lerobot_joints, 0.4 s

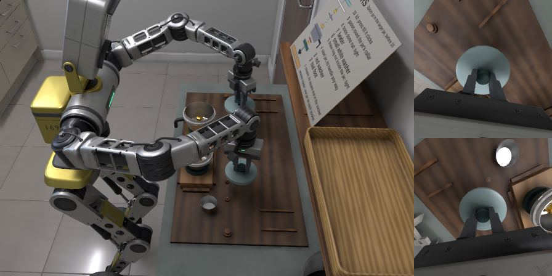R joints 108 26 -108 71 -71 86 -36, 543 -161 972, 0 0 -100, -98 22 0, 26. L joints 110 26 -109 69 -70 87 -105, 547 164 981, 0 0 -100, 58 -81 0, 26. Torso joints 356. Base. Camera 453 -953 1880, -2 71 -70, 100 3 1
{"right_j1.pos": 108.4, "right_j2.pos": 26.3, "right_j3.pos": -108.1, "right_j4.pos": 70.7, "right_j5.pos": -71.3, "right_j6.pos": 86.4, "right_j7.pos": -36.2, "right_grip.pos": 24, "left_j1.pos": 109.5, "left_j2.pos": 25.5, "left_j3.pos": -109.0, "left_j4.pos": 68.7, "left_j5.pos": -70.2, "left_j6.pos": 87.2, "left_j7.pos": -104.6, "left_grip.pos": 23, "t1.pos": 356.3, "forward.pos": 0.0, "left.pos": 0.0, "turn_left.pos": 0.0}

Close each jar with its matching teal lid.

{"right_j1.pos": 114.6, "right_j2.pos": 30.7, "right_j3.pos": -102.4, "right_j4.pos": 91.2, "right_j5.pos": -68.8, "right_j6.pos": 90.4, "right_j7.pos": -60.8, "right_grip.pos": 15, "left_j1.pos": 118.8, "left_j2.pos": 30.3, "left_j3.pos": -104.7, "left_j4.pos": 89.5, "left_j5.pos": -65.5, "left_j6.pos": 91.1, "left_j7.pos": -88.2, "left_grip.pos": 14, "t1.pos": 356.2, "forward.pos": -0.1, "left.pos": 0.0, "turn_left.pos": 0.0}
